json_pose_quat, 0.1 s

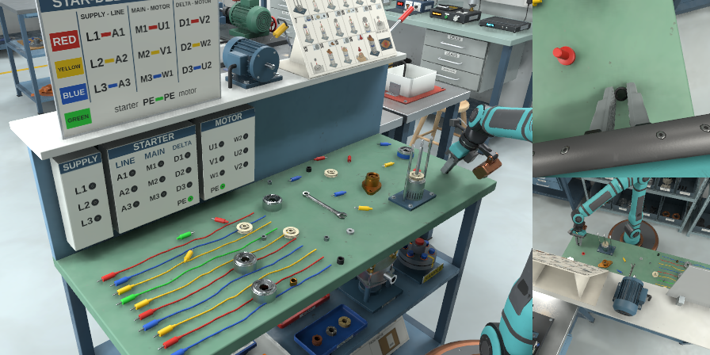R 537 -299 22, 42 2 -91, 6 -100 0, 17. Base. Camera -304 1097 811, 70 -53 -48, -60 -80 2
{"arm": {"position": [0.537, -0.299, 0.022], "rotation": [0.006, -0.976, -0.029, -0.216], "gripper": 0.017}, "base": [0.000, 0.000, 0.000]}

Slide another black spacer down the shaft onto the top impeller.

{"arm": {"position": [0.535, -0.291, 0.072], "gripper": 0.011}}
